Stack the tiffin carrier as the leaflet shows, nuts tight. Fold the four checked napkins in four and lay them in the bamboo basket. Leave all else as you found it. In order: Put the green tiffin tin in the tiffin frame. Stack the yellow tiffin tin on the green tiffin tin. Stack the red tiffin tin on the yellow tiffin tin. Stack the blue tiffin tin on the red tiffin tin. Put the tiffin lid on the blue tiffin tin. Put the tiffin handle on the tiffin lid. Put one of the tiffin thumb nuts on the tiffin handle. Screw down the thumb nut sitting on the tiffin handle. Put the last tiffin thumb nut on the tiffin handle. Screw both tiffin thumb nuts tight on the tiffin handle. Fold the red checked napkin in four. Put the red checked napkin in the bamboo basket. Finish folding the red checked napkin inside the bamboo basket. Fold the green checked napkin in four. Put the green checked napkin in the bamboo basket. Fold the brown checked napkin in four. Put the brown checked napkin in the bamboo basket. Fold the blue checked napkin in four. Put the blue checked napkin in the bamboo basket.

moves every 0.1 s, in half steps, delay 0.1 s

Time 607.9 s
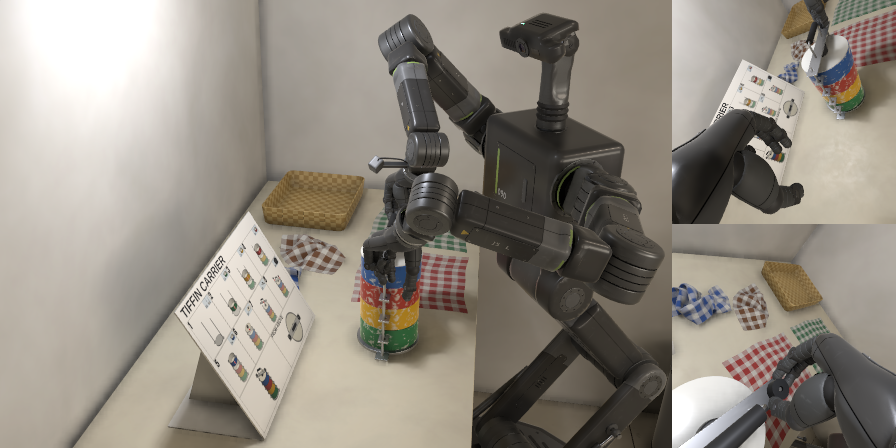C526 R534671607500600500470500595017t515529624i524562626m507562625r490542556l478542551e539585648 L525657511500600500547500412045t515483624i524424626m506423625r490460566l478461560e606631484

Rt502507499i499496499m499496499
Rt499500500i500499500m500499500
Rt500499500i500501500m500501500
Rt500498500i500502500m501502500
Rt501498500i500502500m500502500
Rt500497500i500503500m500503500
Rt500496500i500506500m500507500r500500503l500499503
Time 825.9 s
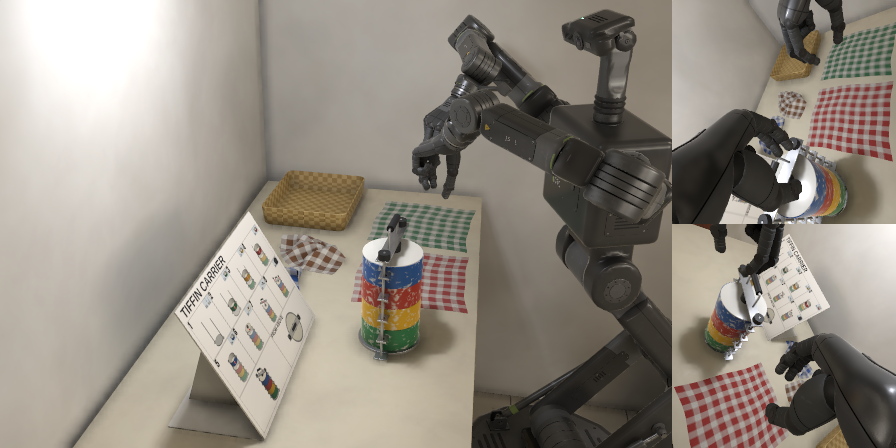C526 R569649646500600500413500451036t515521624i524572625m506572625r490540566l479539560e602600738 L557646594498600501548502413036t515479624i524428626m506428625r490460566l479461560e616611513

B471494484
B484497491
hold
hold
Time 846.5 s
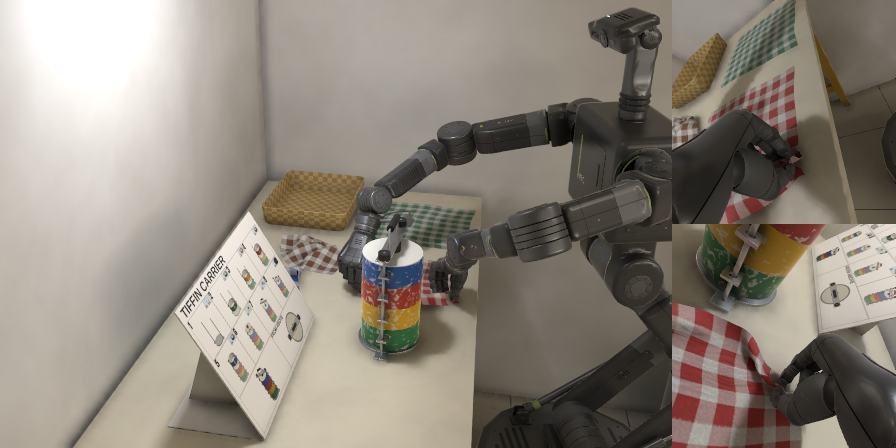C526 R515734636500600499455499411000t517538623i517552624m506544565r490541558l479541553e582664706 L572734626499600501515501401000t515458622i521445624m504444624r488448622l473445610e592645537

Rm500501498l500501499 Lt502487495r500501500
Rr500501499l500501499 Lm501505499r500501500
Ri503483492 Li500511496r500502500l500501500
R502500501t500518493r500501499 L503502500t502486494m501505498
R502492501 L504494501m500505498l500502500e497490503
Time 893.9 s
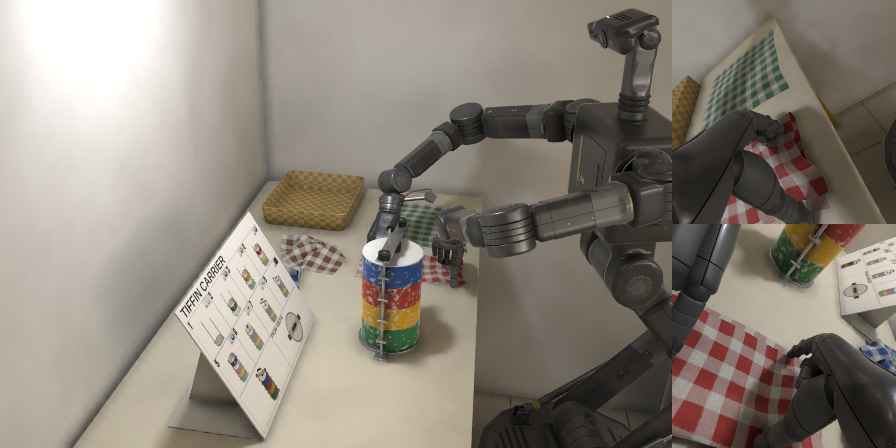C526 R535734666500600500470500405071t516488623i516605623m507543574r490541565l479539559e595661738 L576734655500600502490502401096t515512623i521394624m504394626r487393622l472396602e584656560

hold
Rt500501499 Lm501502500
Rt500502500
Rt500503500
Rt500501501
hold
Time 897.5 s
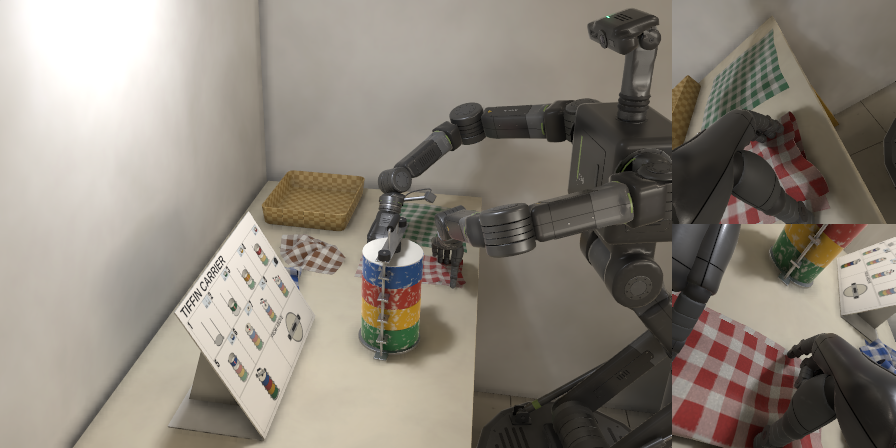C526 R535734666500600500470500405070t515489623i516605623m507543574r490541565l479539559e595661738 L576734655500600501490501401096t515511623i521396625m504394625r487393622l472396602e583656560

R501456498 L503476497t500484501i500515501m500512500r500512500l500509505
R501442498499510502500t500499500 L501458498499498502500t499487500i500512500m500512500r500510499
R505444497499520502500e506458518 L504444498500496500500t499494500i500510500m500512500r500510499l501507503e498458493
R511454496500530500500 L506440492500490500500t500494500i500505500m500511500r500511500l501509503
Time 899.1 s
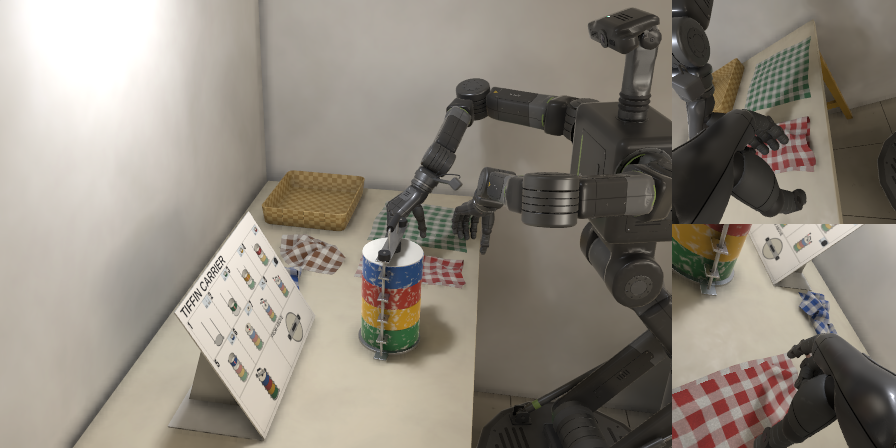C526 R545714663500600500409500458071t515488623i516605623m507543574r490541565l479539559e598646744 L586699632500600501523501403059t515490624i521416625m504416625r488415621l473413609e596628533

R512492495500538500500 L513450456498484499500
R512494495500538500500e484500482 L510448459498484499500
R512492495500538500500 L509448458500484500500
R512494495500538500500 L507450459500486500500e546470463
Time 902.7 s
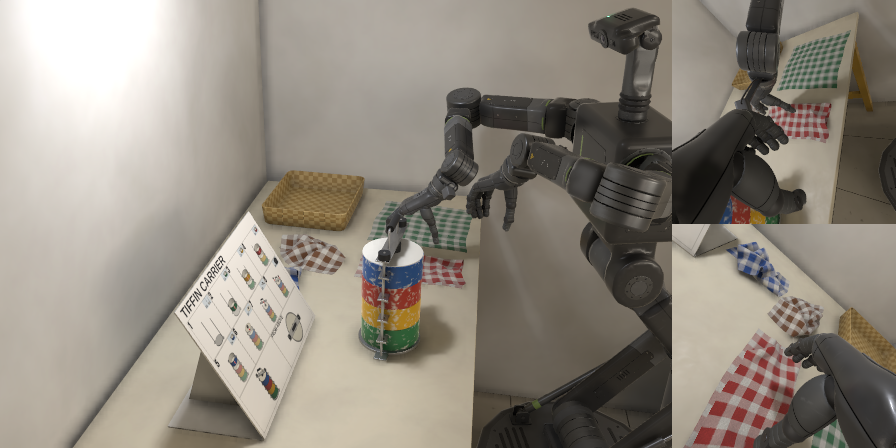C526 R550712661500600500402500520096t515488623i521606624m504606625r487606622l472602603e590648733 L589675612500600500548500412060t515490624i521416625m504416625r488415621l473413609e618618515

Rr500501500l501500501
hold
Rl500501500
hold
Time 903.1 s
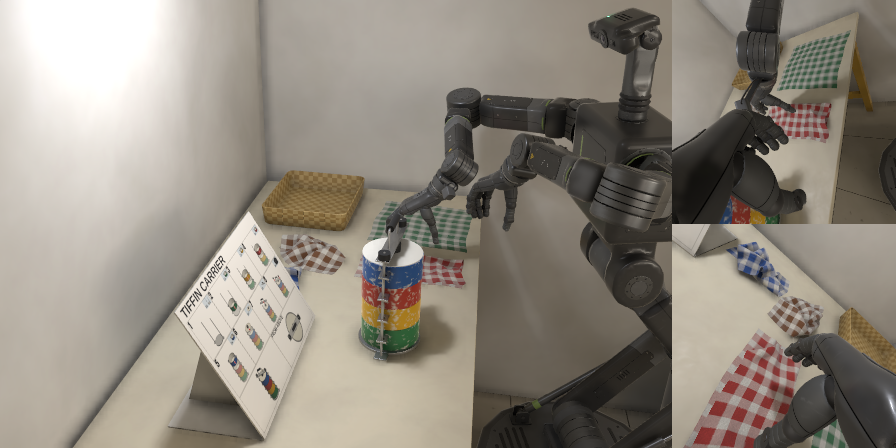C526 R550712661500600500402500520096t515488623i521606624m504606625r487607621l473602603e590648733 L589675612500600500548500412060t515490624i521416625m504416625r488415621l473413609e618618515

hold
hold
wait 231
R502504501t500509502i500492502m500496501r500496500l500498501
R502510501t500515502i500486502m500490501r500490500l500494504
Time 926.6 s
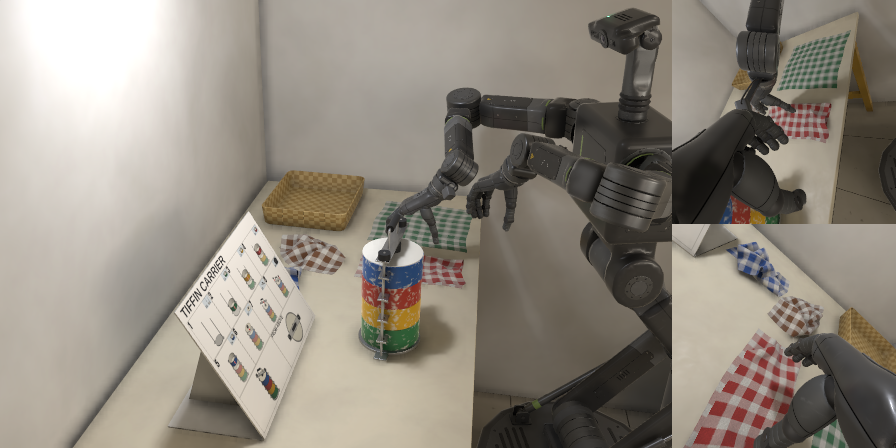C526 R550712661500600500402500520096t515488623i521606624m504606625r487607621l472605602e590648733 L589675612500600500548500412060t515490624i521416625m504416625r488415621l473413609e618618515

R500520503t500517501i500484501m500488500r500487500l500492504
R500524503t500513500i500489500m500489500r500488500
R502528504t500504500i500492500m500489500r500487500l501493503
R502528504t500504500i500496500m500490500r500494500l500494502
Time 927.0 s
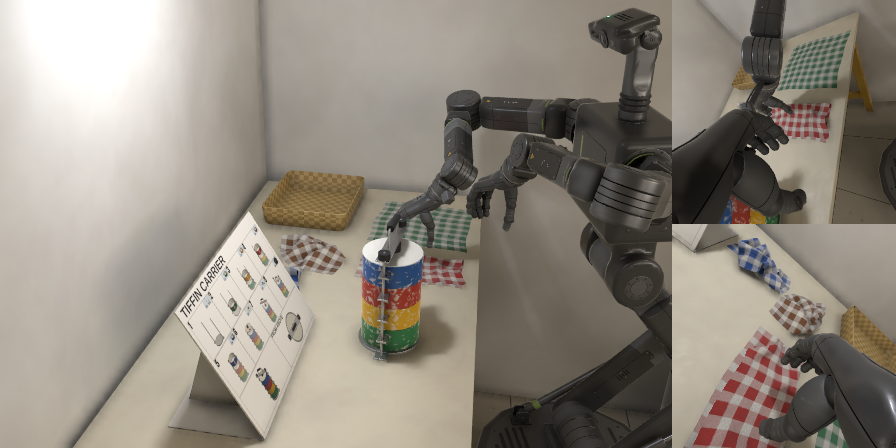C526 R550716662500600500402500520069t515506624i521589626m504593625r487593621l473594608e590651733 L589675612500600500548500412060t515490624i521416625m504416625r488415621l473413609e618618515

R502528504i500497500m500495500r500495500l500494501
R502528504i500501500m500501500r500497500
R502526504t500507500i500498500m500501500e500510497
R502528504t500501500i500499500m500499500e500510497
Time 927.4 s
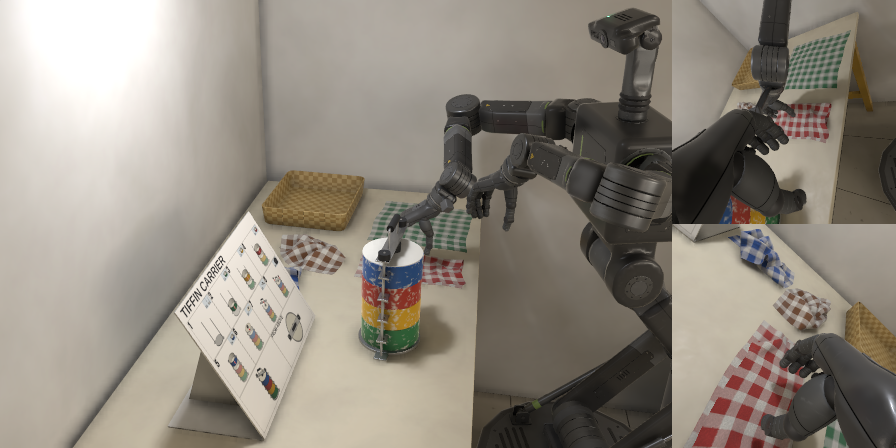C526 R550722662500600500402500520062t515509624i521586626m504587626r487586621l474584611e591654733 L589675612500600500548500412060t515490624i521416625m504416625r488415621l473413609e618618515

R499528504t500505500i500497500m500496500e501512498
R500528503502500501500t500497500i500500499m500497500e501514498
R502522501
R502514501t500497500i500501500
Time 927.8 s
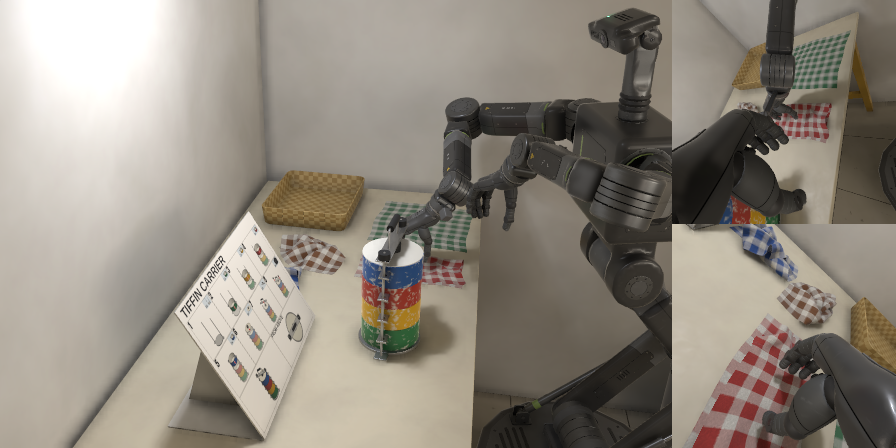C526 R549728663500600500402500520057t515512624i521583625m504584626r487585621l474583611e591657732 L589675612500600500548500412060t515490624i521416625m504416625r488415621l473413609e618618515

R500506503
hold
hold
hold
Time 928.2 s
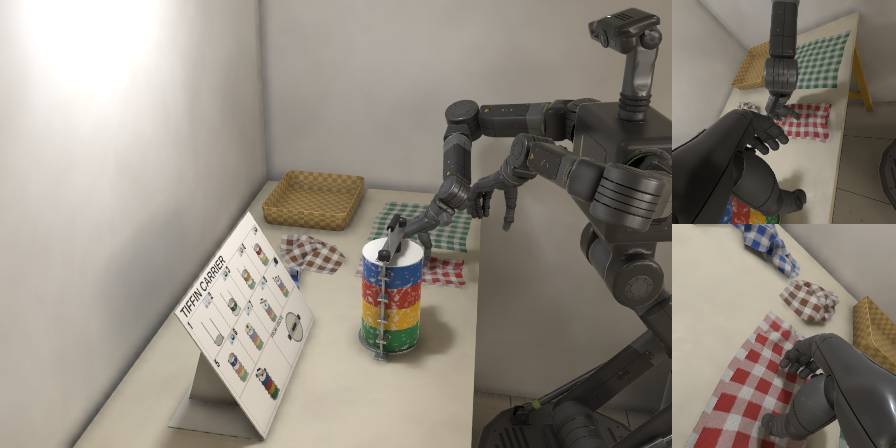C526 R549730663500600501402499520060t515510624i521584625m504584626r487585621l474583611e591657732 L589675612500600500548500412060t515490624i521416625m504416625r488415621l473413609e618618515

R502502501
R502506501
R503510503
R503512503
R503514503
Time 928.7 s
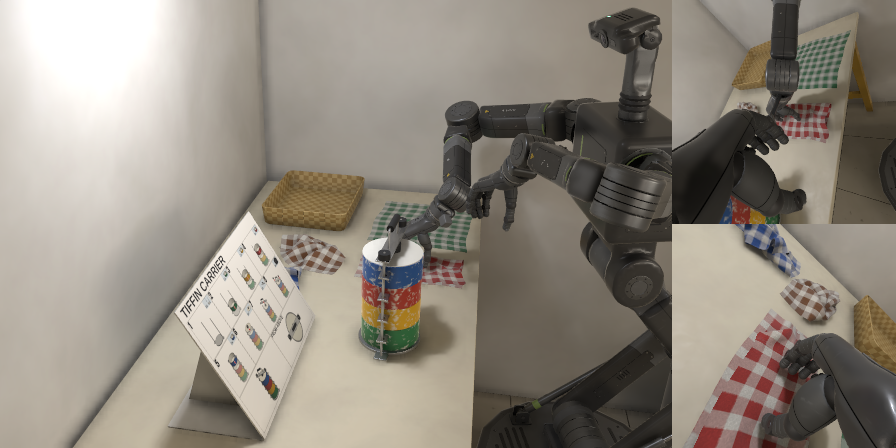C526 R549731664499600501402499520060t515510624i521584625m504584626r487585621l474583611e591658732 L589675612500600500548500412060t515490624i521416625m504416625r488415621l473413609e618618515

R500514503
R500512500
R500508500
Rm500501500
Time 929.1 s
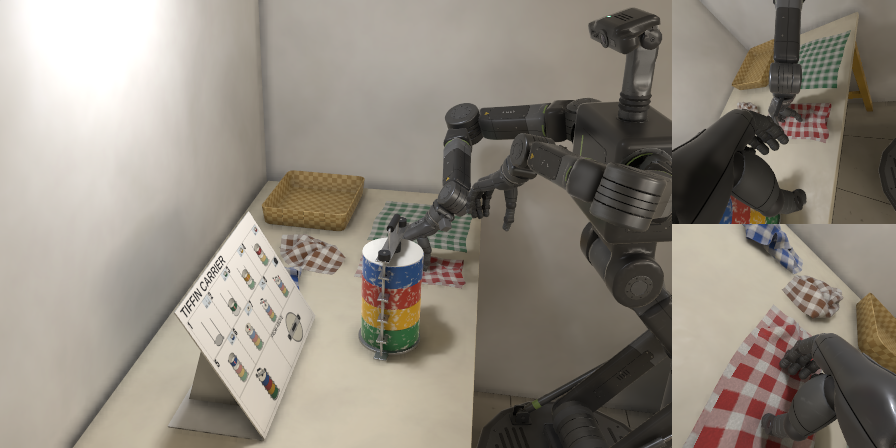C526 R549734664499600501402499520060t515509624i521584625m504583625r487585621l474583611e591660731 L589675612500600500548500412060t515490624i521416625m504416625r488415621l473413609e618618515

hold
hold
Rt500505500i500495500m500495500r500495500l499502498 L500498500
Ri500490500l499496498
Ri500495500r500495500
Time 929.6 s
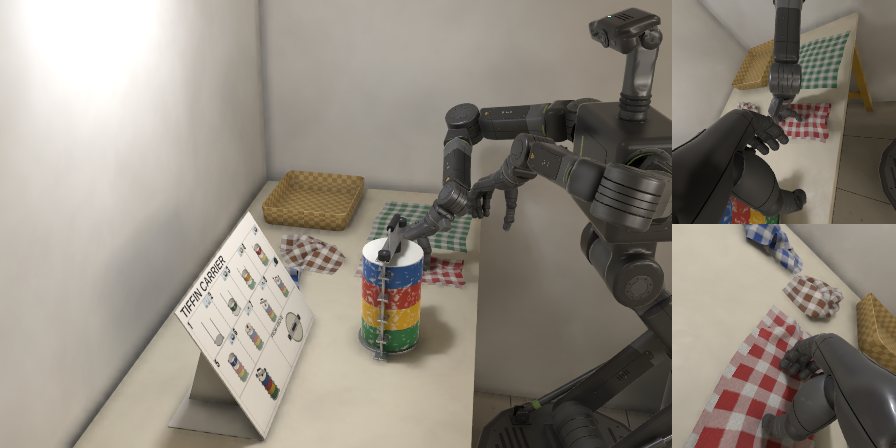C526 R549734664499600501402499520055t514511624i521580626m504581625r487581621l473583610e591660731 L589675612500600500548500412060t515490624i521416625m504416625r488415621l473413609e618618515

Rt501505500i500495500m500495500r500495500l499498499
Rt501505500i500497500m500495500r500495500l500497500
hold
Rt500505500
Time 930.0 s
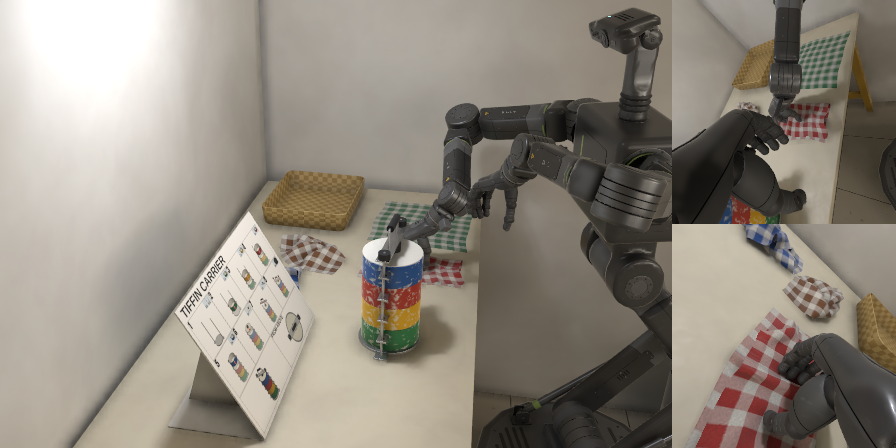C526 R549734664499600500402499520045t515515624i521575626m504575625r487575621l473577609e591660731 L589675612500600500548500412060t515490624i521416625m504416625r488415621l473413609e618618515

Rt500505500
Rt500503500i500498500r500496500l500496500
Rt501507499i500495499m500498500r500494500l500494500
Rt501510499i500493499m500497500r500494500l500494500
Rt501510499m500496500r500496500l500496500
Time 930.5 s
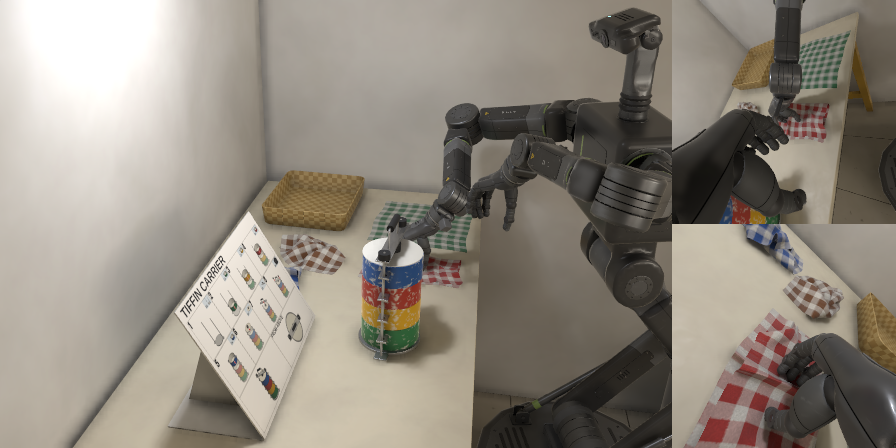C526 R549734664499600500402499520037t515520624i521571625m504573625r487570621l473572609e591660731 L589675612500600500548500412060t515490624i521416625m504416625r488415621l473413609e618618515

Ri500496500r500497500l500497500
Rt500503500i500497500m500497500r500496500l500496500
Rt500500501r500496500l500496500
Rm500498500r500496500l500496500
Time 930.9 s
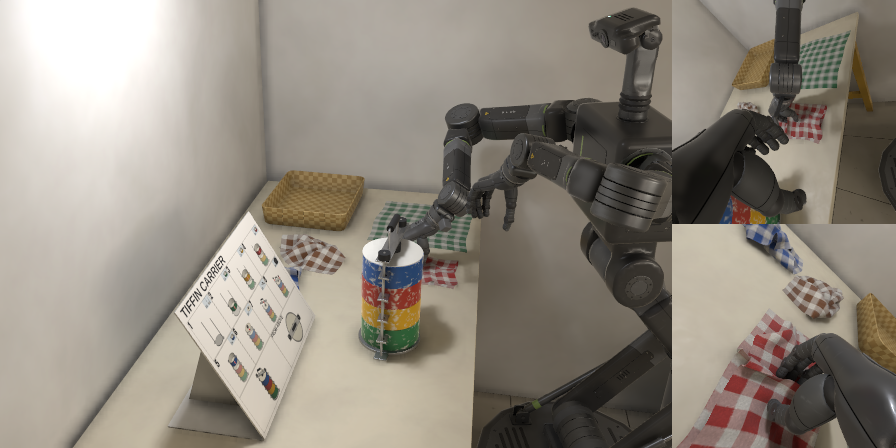C526 R549734664499600500402499520027t516526624i521567625m504569625r487566621l472568609e591660731 L589675612500600500548500412060t515490624i521416625m504416625r488415621l473413609e618618515

Rt500499500m500498500r500497500l500497500
hold
Rr500498500l500498500
hold
Ri500499500m500499500
Rt500504500i500497500m500498500
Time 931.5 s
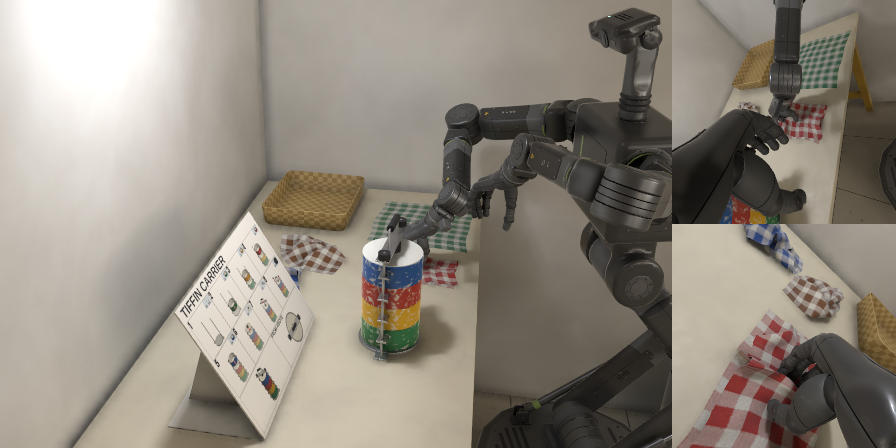C526 R549734664499600500402499520026t515526623i521566625m504567625r488562622l472564609e591660731 L589675612500600500548500412060t515490624i521416625m504416625r488415621l473413609e618618515

Rt500507499i500495500m500497500
hold
Rt500507499i500496499m500497500r500498500l500498500
Ri500497499m500497500r500497500
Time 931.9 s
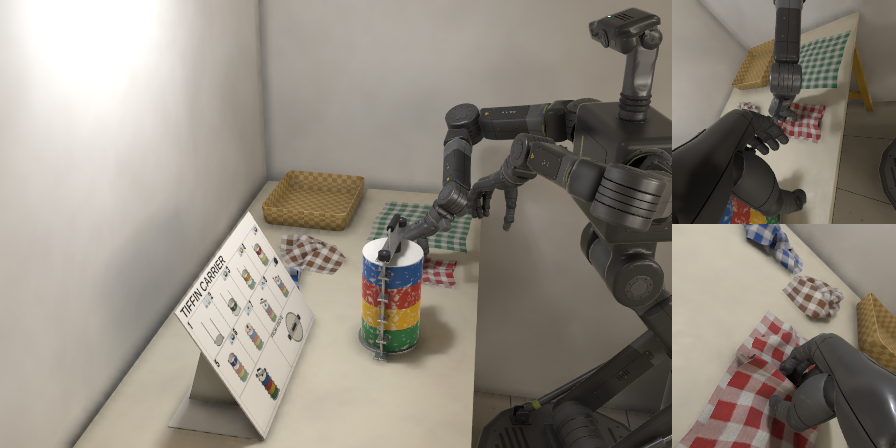C526 R549734664499600501402499520016t516532623i521562625m504564624r488561622l472563609e591660731 L589675612500600500548500412060t515490624i521416625m504416625r488415621l473413609e618618515

R503502503t500504500i500497500l500497500
Ri500497500m500498500r500498500
Rt500503500i500497500m500498500r500498500l500498500
Rt500501500r500497500l500497500
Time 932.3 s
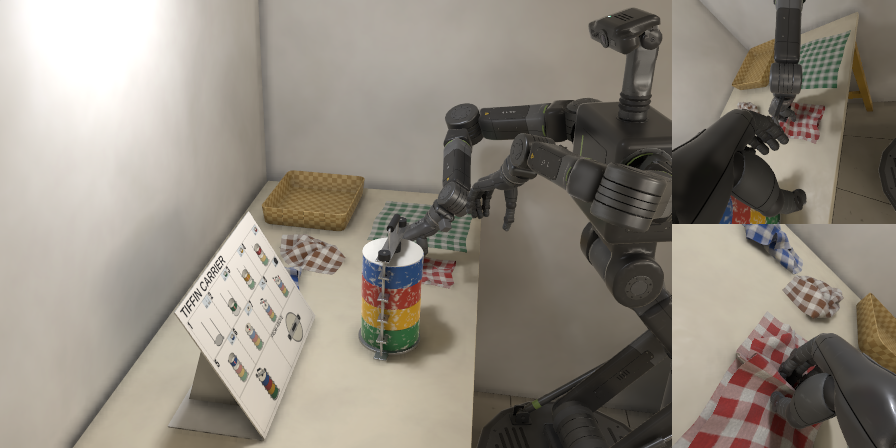C526 R549734664499600501402499520009t516536623i521559624m504561624r488558622l472560609e591660732 L589675612500600500548500412060t515490624i521416625m504416625r488415621l473413609e618618515

Rt500499500i500499500
Rt500498501m500499501r500497500l500497500
Rt500497501i500501501
Rt500497501
Ri500500501r500499500
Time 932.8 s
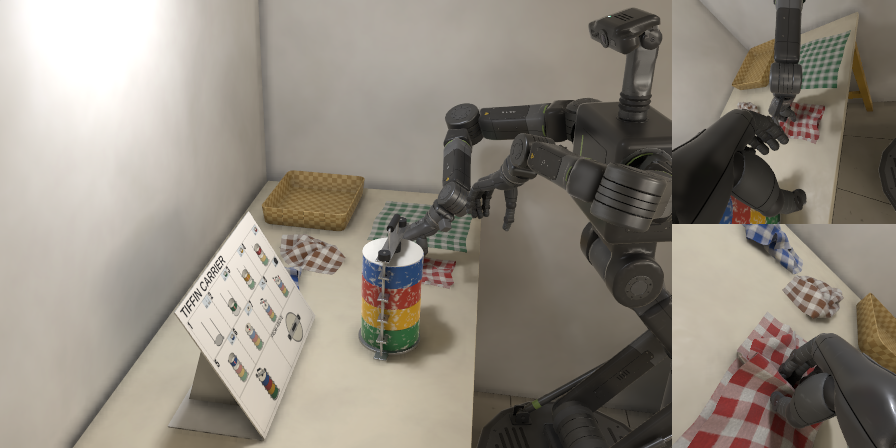C526 R549734664499600501402499520009t516535623i521558625m504559625r487555622l472557609e591660732 L589675612500600500548500412060t515490624i521416625m504416625r488415621l473413609e618618515

Rr500499500l500499500
Rt499500500i500499500m500499500
Rt500507498i500496498m500497499r500499500
Rt501515495i500492497m500495498
Rt502518494i500491497m500495498
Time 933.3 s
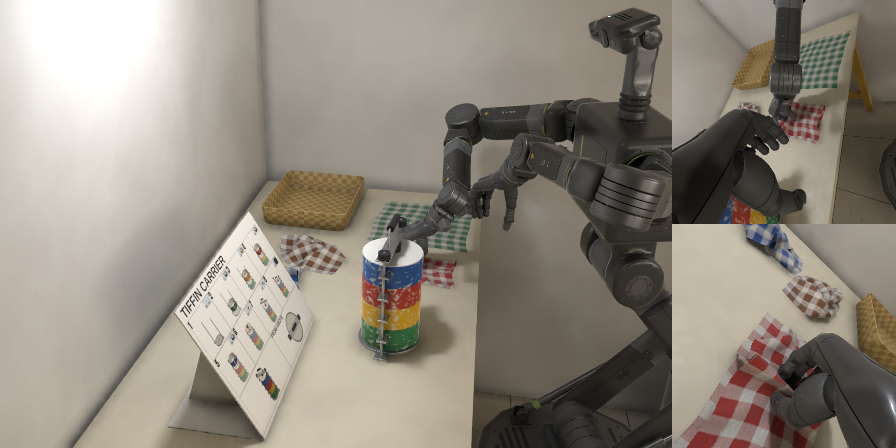C526 R549734664499600501402499520002t516539622i521554624m504556624r487554622l472556609e591660732 L589675612500600500548500412060t515490624i521416625m504416625r488415621l473413609e618618515

Rr500499500l501499500
Ri499492497m500497499
Rt501513495r500498500l500498500
Ri499491497m500496499l500498500
Rr500498500
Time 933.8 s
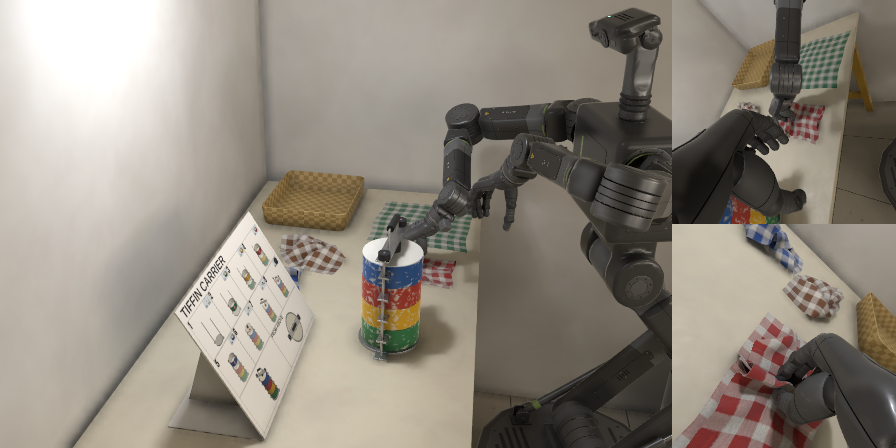C526 R549734664499600500402499520000t515541622i521554624m504554624r487552622l472554609e591660732 L589675612500600500548500412060t515490624i521416625m504416625r488415621l473413609e618618515

Rt502514495
Ri500490497m500496499r500498500l500499500
hold
R502498501t502515494l500499500
R503492500t502516494i499489496m500495499r500498500l500498500
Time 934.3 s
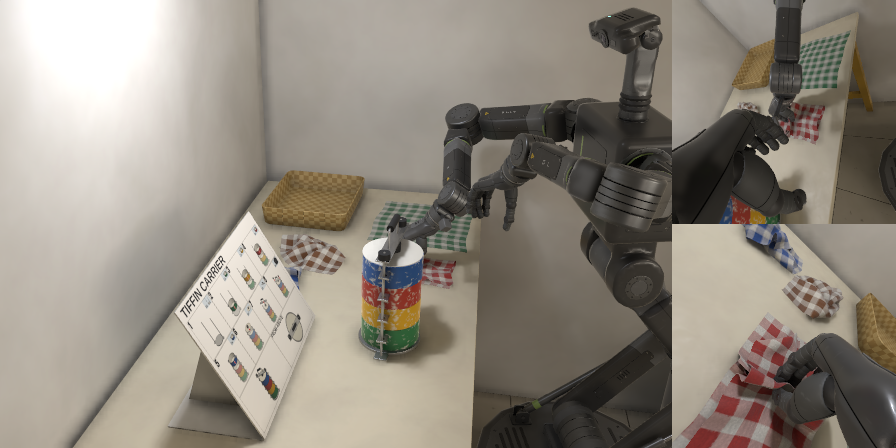C526 R549734664499600501402499520000t516541622i522553625m504553624r487550622l472552609e591660732 L589675612500600500548500412060t515490624i521416625m504416625r488415621l473413609e618618515

R503482500
R502472501
R502466501499500502500t502517494i498488496m501495498r500499500l500499500e499478507
R502464501t502517493r500499500l500499500
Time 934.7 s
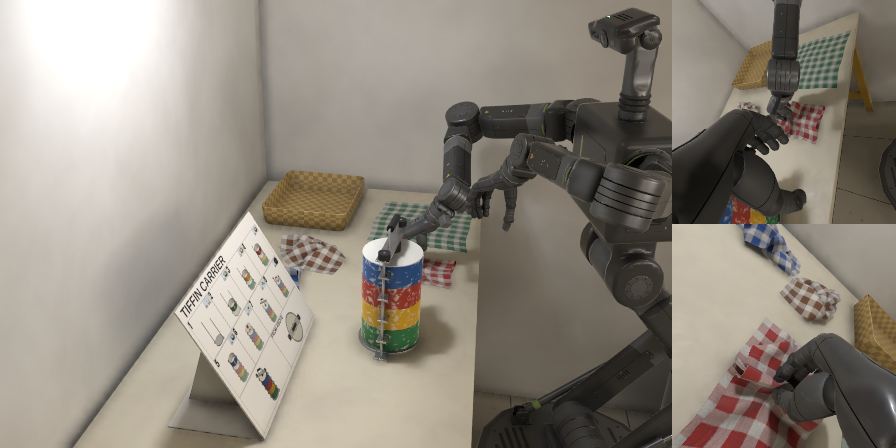C526 R549729664499600500402499520000t515541623i522553626m504552625r487548622l472550609e591658733 L589675612500600500548500412060t515490624i521416625m504416625r488415621l473413609e618618515

R503464500500500503500i498488495
R500464500t502518493i498487495m500494498r500499499l501499500
R503464500500500503500
R502464501500500503500r500499500
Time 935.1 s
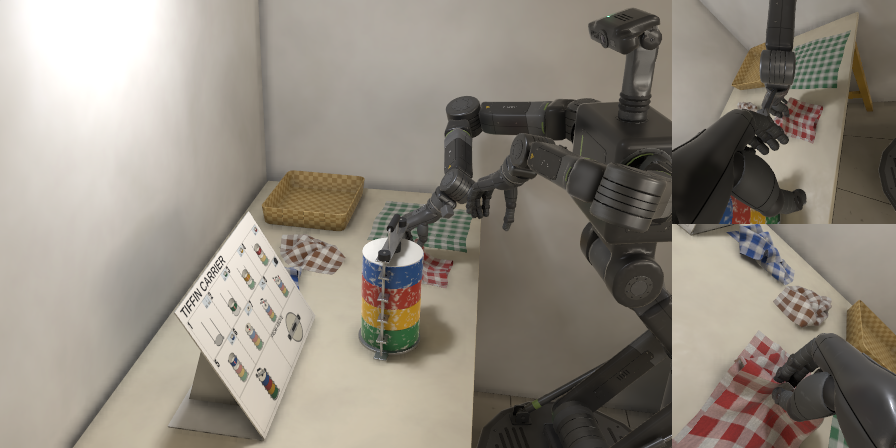C526 R549723664498600500402498520000t515541623i522553626m504551625r487547621l473549609e591654733 L589675612500600500548500412060t515490624i521416625m504416625r488415621l473413609e618618515

R502464501502500504500t502519492
R502464501i498486494m501494497
R502468501500500503500
R503474500e498482499
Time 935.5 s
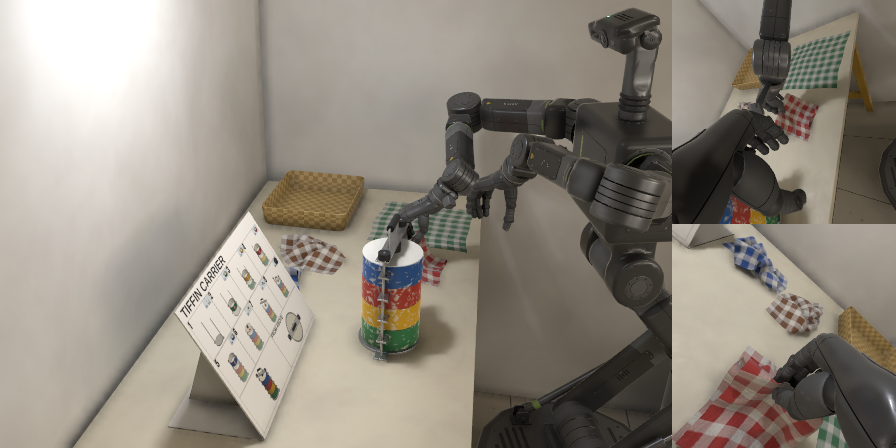C526 R549716664496600501402495520000t515541623i521553626m504551625r487547622l473549609e592651734 L589675612500600500548500412060t515490624i521416625m504416625r488415621l473413609e618618515

R503484500
hold
hold
hold
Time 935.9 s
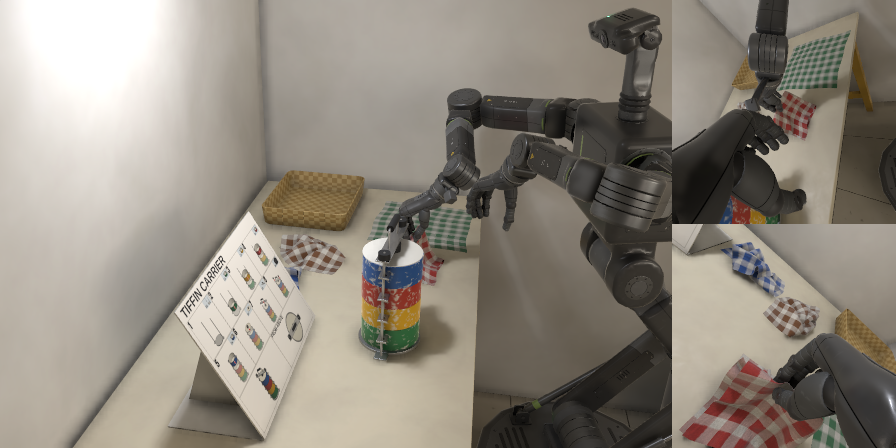C526 R549714664495600501402495520000t515541623i521553626m504551625r487547622l473549609e591649734 L589675612500600500548500412060t515490624i521416625m504416625r488415621l473413609e618618515

hold
R500486500502500501500
R501472498500500503500
R503456500502498504500
R504446501502498504500
R502440501501496506500
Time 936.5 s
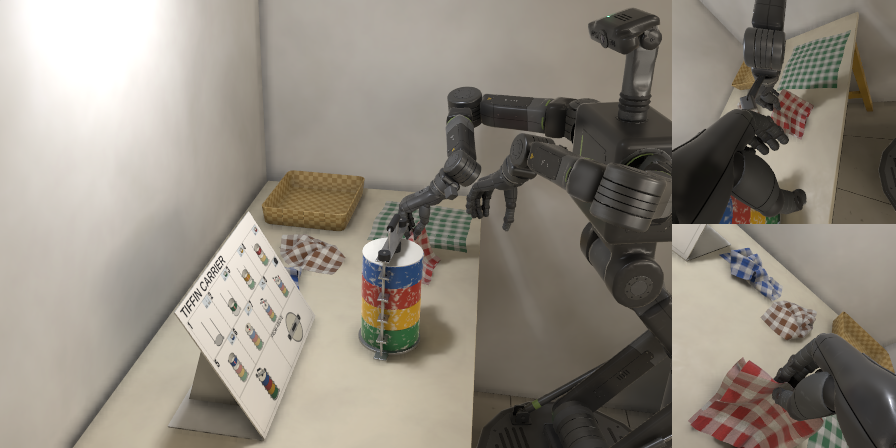C526 R549709664493600502402493519000t515541623i521553626m504551625r487547622l473549609e592646735 L589675612500600500548500412060t515490624i521416625m504416625r488415621l473413609e618618515

R502442501499496507500
R497444503501494508500e506468508
R492442506501492511500
R487444510503490513500
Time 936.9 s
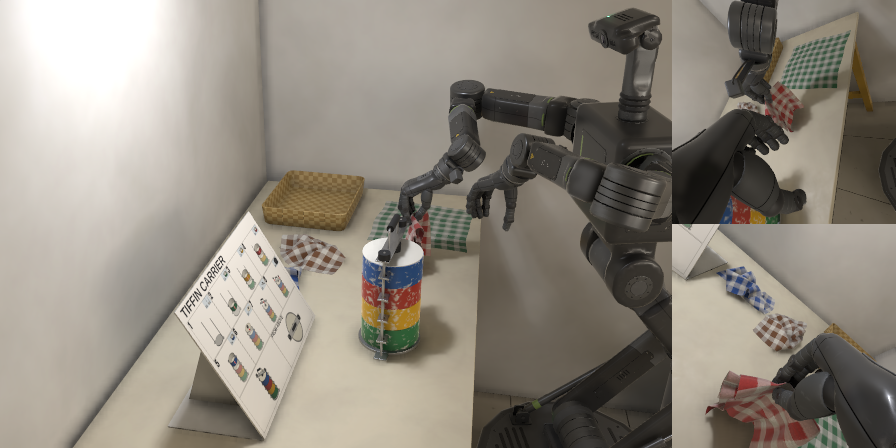C526 R548698664488599502402488516000t515541623i521553626m504551625r487547622l473549609e593641737 L589675612500600500548500412060t515490624i521416625m504416625r488415621l473413609e618618515

R484446510503490513500
R484456510502492510500
R488468508501496508500
R493482505
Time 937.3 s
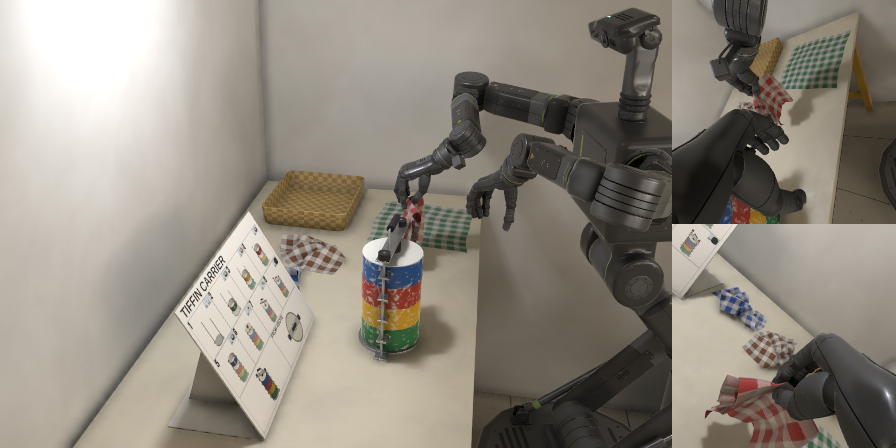C526 R545688666481598502402481510000t515541623i521553626m504551625r487547622l473549609e595638740 L589675612500600500548500412060t515490624i521416625m504416625r488415621l473413609e618618515

hold
hold
hold
hold
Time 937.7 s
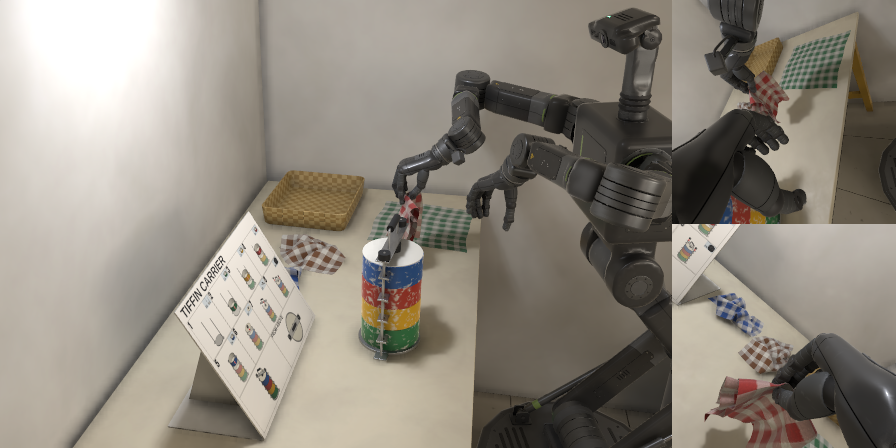C526 R544687666480598502403479510000t515541623i521553626m504551625r487547622l473549609e595637740 L589675612500600500548500412060t515490624i521416625m504416625r488415621l473413609e618618515

hold
hold
hold
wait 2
B504500495
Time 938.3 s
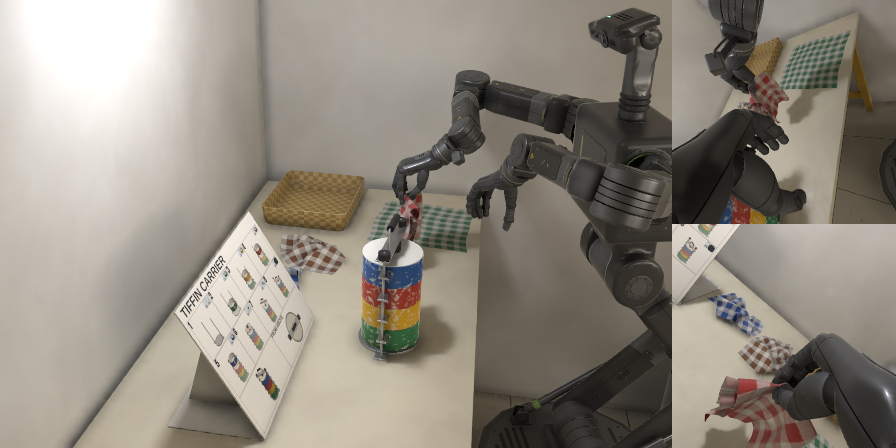C526 R544687666480598502403479510000t515541623i521553626m504551625r487547622l473549609e595637740 L589675612500600500548500412060t515490624i521416625m504416625r488415621l473413609e618618515

B513499483
B527498467
B539497451
B549496439
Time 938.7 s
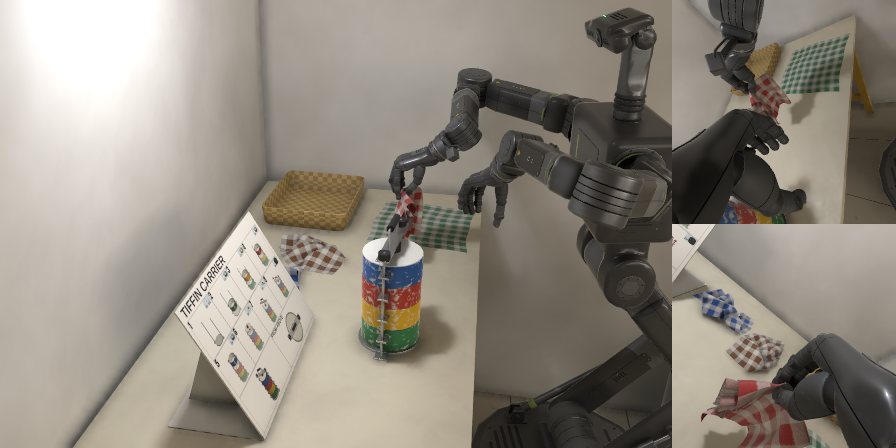C526 R539686677479598504404479518000t515541624i521553626m504551625r487547622l473549609e595637746 L579674619499600501540501408060t515490624i521416625m504416625r488415621l473413609e598618520

B555495432
B557494430
B555494431
B549495437
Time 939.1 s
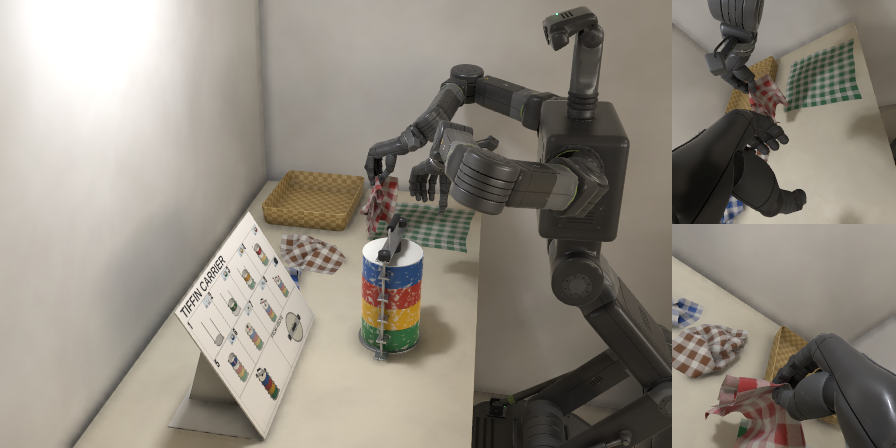C526 R525687705481598508410480537000t515541624i521553626m504551625r487547622l473549609e596637761 L553675640500600500521500402060t515490624i521416625m504416625r488415621l473413609e553618539

B540496448
B529497463
B516499480
hold
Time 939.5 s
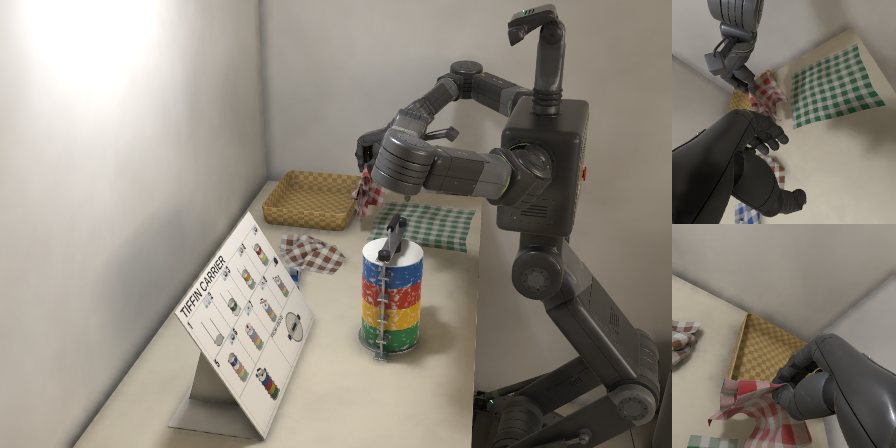C526 R521687723482598510415480548000t515541624i521553626m504551625r487547622l473549609e598637770 L541675655500600500509500400060t515490624i521416625m504416625r488415621l473413609e530618553

hold
hold
hold
hold
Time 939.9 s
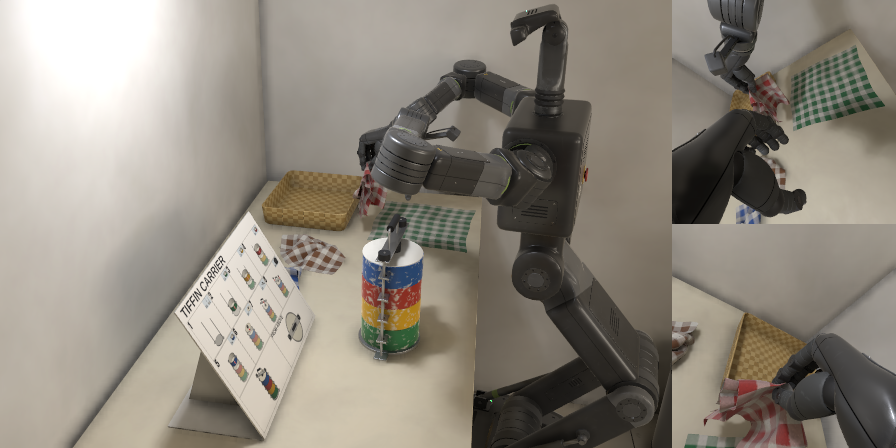C526 R523687721482598510415479548000t515541624i521553626m504551625r487547622l473549609e598637769 L543674654500600500509500400060t515490624i521416625m504416625r488415621l473413609e530618553

hold
hold
hold
hold
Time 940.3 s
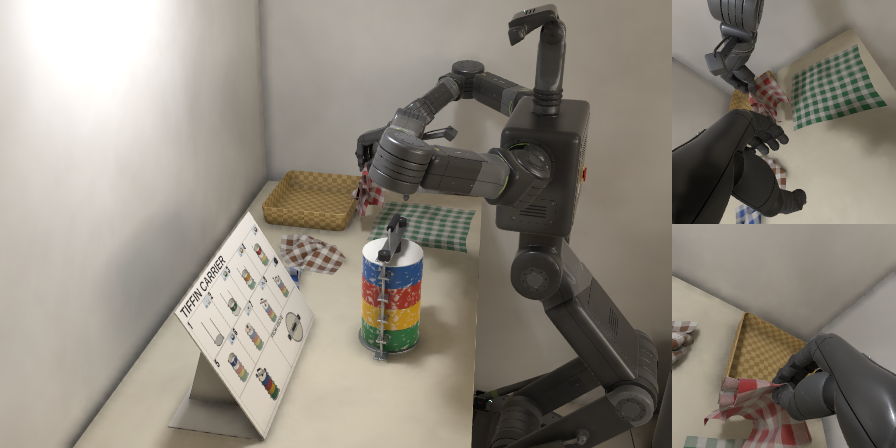C526 R522687722482598510415479548000t515541624i521553626m504551625r487547622l473549609e598637769 L542675654500600500509500400060t515490624i521416625m504416625r488415621l473413609e530618553

hold
hold
hold
hold
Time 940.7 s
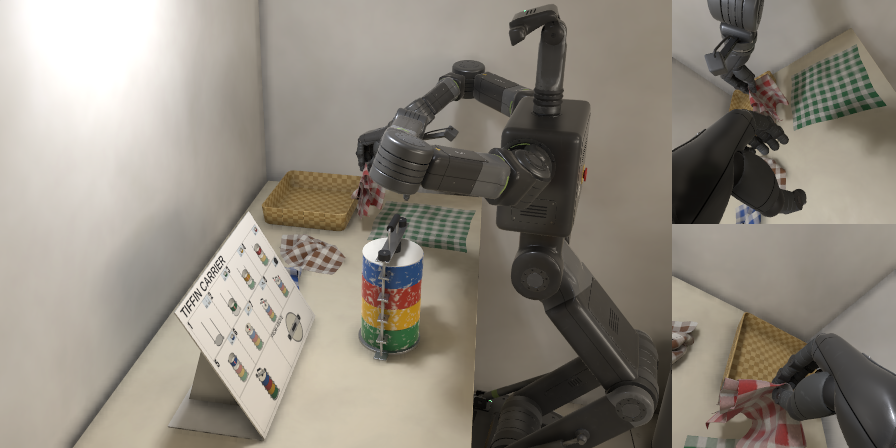C526 R522687722482598510415479548000t515541624i521553626m504551625r487547622l473549609e598637769 L542675654500600500509500400060t515490624i521416625m504416625r488415621l473413609e530618553

hold
hold
hold
hold
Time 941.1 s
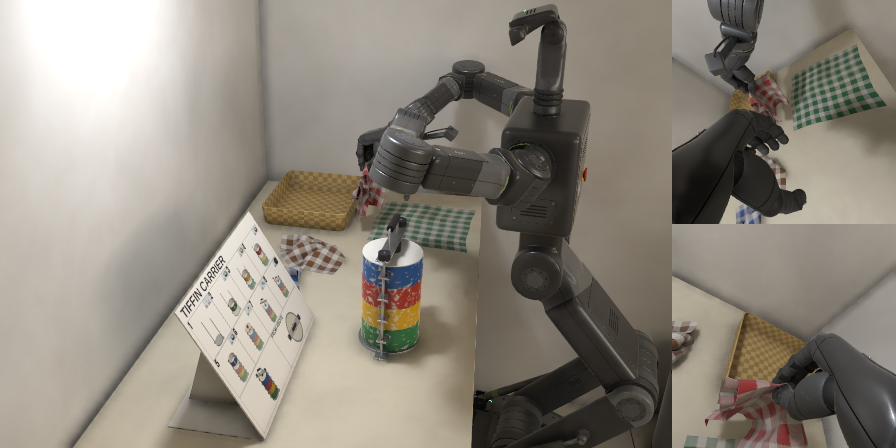C526 R522687722482598510415479548000t515541624i521553626m504551625r487547622l473549609e598637770 L542675654500600500509500400060t515490624i521416625m504416625r488415621l473413609e530618553

hold
hold
hold
hold
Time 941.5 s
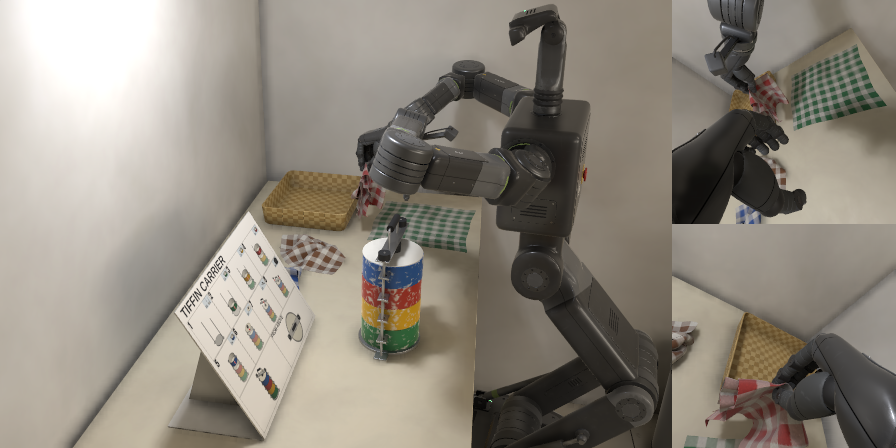C526 R522687722482598510415479548000t515541624i521553626m504551625r487547622l473549609e598637770 L542675654500600500509500400060t515490624i521416625m504416625r488415621l473413609e530618553

hold
hold
R494494511
R484488523502498501500
R474482538502498504500
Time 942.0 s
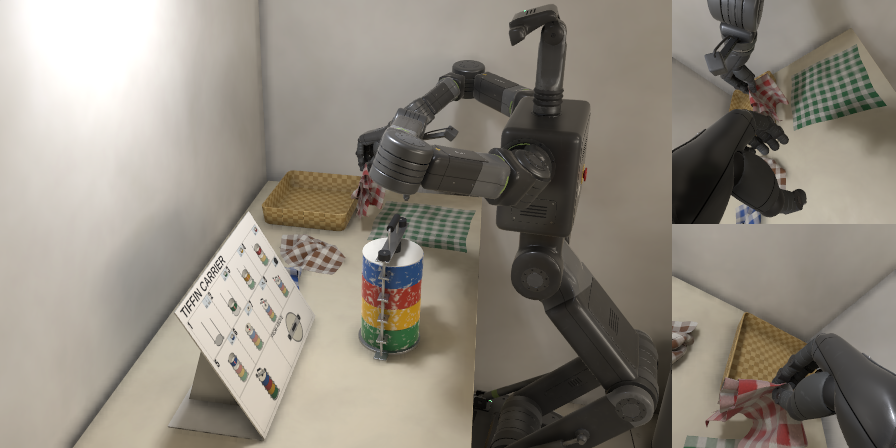C526 R521687723482598510415479548000t515541624i521553626m504551625r487547622l473549609e599637770 L542675654500600500509500400060t515490624i521416625m504416625r488415621l473413609e530618553

R469480544502498504500
R467480550502498504500
R464482553502496504500
R463486552502496504500e515496507
